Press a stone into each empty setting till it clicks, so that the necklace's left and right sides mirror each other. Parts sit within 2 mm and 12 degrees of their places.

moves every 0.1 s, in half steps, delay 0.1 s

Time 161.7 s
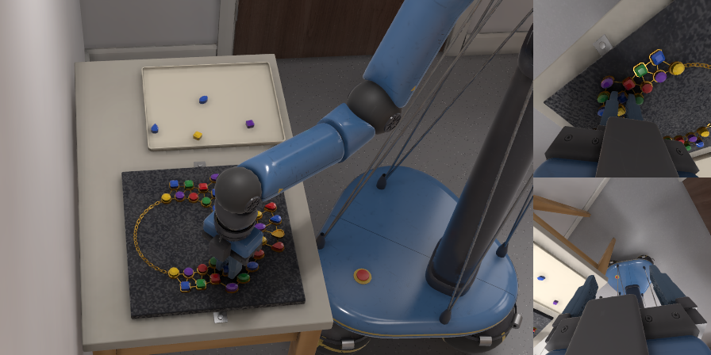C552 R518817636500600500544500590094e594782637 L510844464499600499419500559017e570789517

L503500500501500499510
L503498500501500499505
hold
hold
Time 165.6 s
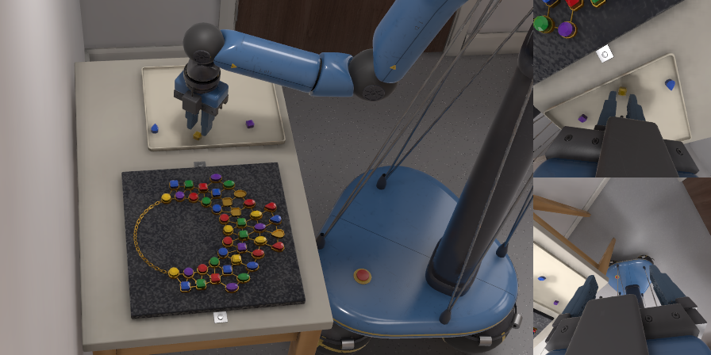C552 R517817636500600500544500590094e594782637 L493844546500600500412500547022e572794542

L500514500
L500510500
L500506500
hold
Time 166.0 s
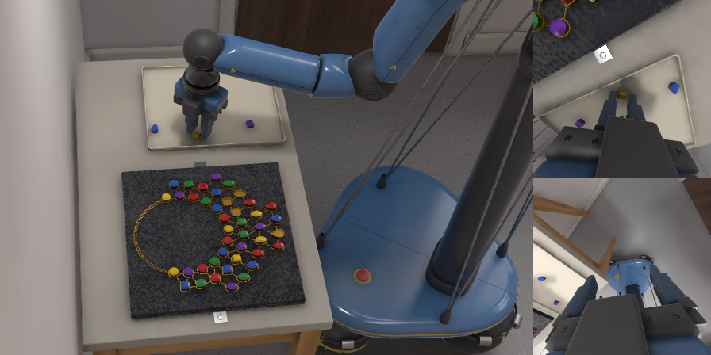C552 R517817636500600500544500590094e594782637 L493846546500600500412500547022e572794542

hold
L500498500500500500478
hold
hold
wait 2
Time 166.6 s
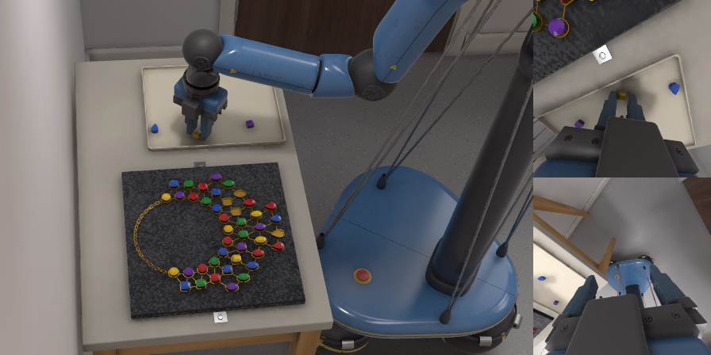C552 R517817636500600500544500590094e594782637 L493847546500600500412500547015e572794542

hold
hold
hold
L501486499
L503472497500502500500
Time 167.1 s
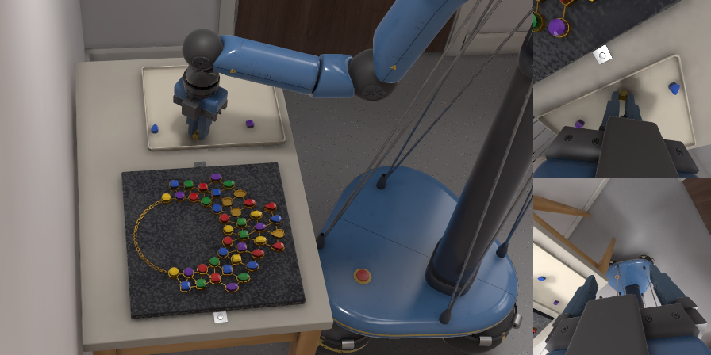C552 R517817636500600500544500590094e594782637 L493845545500600500412500547014e572794542

L505466488500508500500
L510466477500514500500
L516468463500522500500
L519474450499530499500
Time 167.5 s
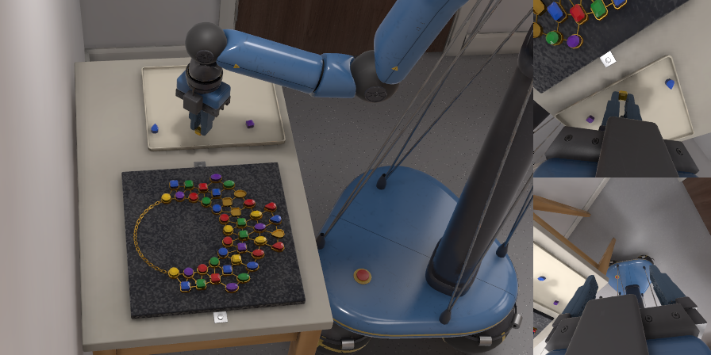C552 R517817636500600500544500590094e594782637 L495838540499600500417499556014e574794540

L523484443499536499500
L525492441500536500500
L525498441500536500500
L525500441499538499500
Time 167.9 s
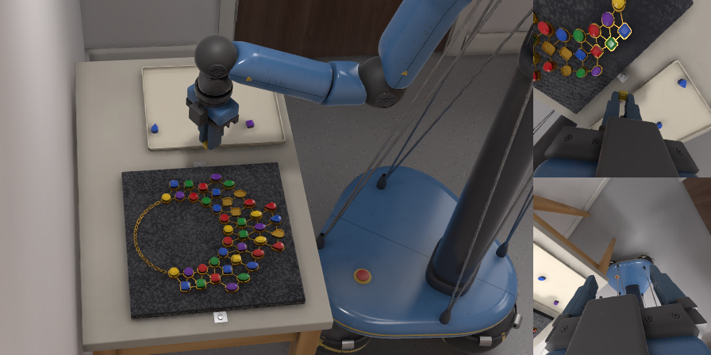C552 R517817636500600500544500590094e594782637 L500836527500600500436499577014e577795538

L523498440499536499500
L523500440500536500500
L525502441500538500500
L523504443500536500500
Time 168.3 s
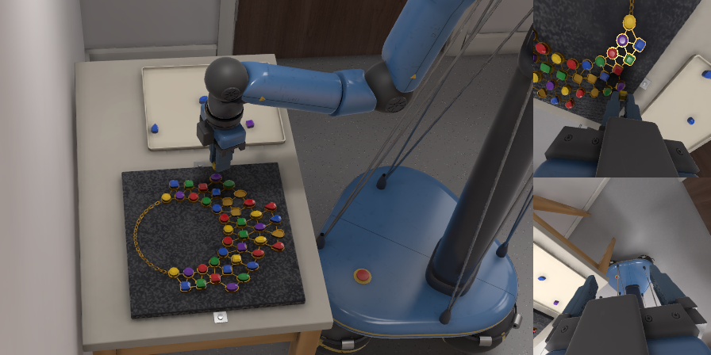C552 R517817636500600500544500590094e594782637 L505836514500600501460499592014e580795536

L522504444497534500500
L519506450497532500500
L516506463500524500500
L509504476500514500500
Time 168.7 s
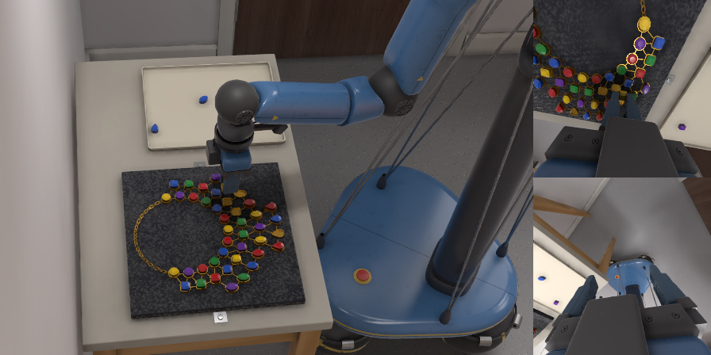C552 R517817636500600500544500590094e594782637 L509837503500600500482500598014e581795534

L505504488500508500500
hold
L500502500
hold
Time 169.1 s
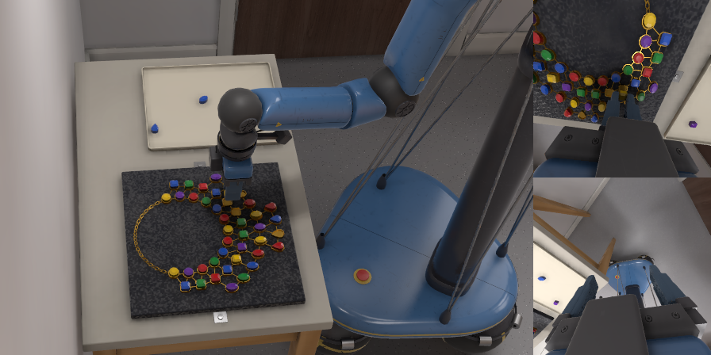C552 R517817636500600500544500590094e594782637 L510838502500600500485500599014e581795534

hold
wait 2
L500510500
L501520501
L501520501
